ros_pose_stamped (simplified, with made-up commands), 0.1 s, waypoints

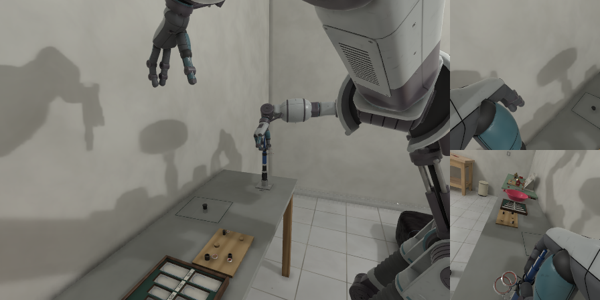R 670 -281 230, -23 7 -97, 10 99 5, 8, tips 24 37 131, 27 75 134, 9 56 79. L 539 427 638, 0 0 -100, -100 0 0, 119, tips 21 14 152, 30 -130 154, 6 -130 154. Camera -7 860 622, 63 -73 -28, -77 -64 -5
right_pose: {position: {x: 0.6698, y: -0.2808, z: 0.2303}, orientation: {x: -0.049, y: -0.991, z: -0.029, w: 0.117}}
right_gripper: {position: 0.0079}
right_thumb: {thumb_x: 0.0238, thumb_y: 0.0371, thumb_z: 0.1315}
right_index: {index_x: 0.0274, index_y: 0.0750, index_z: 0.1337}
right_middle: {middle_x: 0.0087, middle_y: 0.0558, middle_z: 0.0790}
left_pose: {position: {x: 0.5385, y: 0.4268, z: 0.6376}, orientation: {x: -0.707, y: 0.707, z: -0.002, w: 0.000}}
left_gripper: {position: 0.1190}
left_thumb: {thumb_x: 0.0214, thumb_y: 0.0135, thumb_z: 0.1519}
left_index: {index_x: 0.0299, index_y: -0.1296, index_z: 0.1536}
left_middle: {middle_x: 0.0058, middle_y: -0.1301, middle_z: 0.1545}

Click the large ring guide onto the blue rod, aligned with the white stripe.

right_pose: {position: {x: 0.6704, y: -0.2811, z: 0.2338}, orientation: {x: -0.056, y: -0.990, z: -0.028, w: 0.124}}
right_gripper: {position: 0.0000}
right_thumb: {thumb_x: 0.0279, thumb_y: 0.0643, thumb_z: 0.1198}
right_index: {index_x: 0.0320, index_y: 0.0495, index_z: 0.1192}
left_pose: {position: {x: 0.5430, y: 0.4257, z: 0.6379}, orientation: {x: -0.707, y: 0.707, z: 0.000, w: 0.000}}
